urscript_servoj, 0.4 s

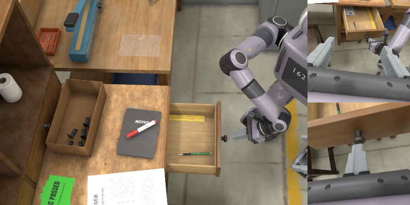R joints 106 -2 -117 101 -106 101 147, 437 -76 77, 53 -53 -67, -71 -70 -1, 0. L joints 82 46 -31 98 -74 90 -5, 457 184 382, 32 -76 -57, -89 -44 8, 94. Torso joints 128. Camera 1052 310 1534, -28 -44 -86, -76 64 -8
servoj([1.8481, -0.0427, -2.0350, 1.7659, -1.8517, 1.7591, 2.5700]) # right
rq_move(255) # right
servoj([1.4354, 0.7995, -0.5373, 1.7027, -1.2950, 1.5650, -0.0809]) # left
rq_move(0) # left
set_torso([0.128])

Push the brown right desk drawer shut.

servoj([1.7734, -0.0789, -2.0985, 1.7307, -1.9093, 1.7385, 2.6212]) # right
